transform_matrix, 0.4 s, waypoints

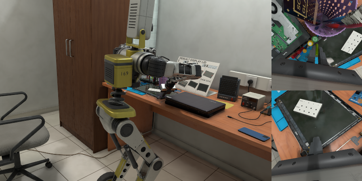R 427 200 772, 13 63 -77, 98 -21 -1, 0. L 517 504 866, 9 0 -100, -60 -80 -5, 10. Base. Camera -632 -1185 1320, 48 83 -29, 87 -49 4
right matrix: 0.169 0.978 0.126 0.427 0.750 -0.211 0.627 0.200 0.639 -0.011 -0.769 0.772; gripper: 0.000
left matrix: 0.799 -0.595 0.088 0.517 -0.598 -0.802 -0.004 0.504 0.073 -0.050 -0.996 0.866; gripper: 0.010
base: 0.000 0.000 0.000

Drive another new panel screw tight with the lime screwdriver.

right matrix: 0.171 0.977 0.124 0.427 0.753 -0.211 0.623 0.199 0.635 -0.013 -0.772 0.770
left matrix: -0.048 -0.995 0.086 0.516 -0.999 0.048 -0.001 0.504 -0.003 -0.086 -0.996 0.863; gripper: 0.000
base: 0.000 0.000 -0.001
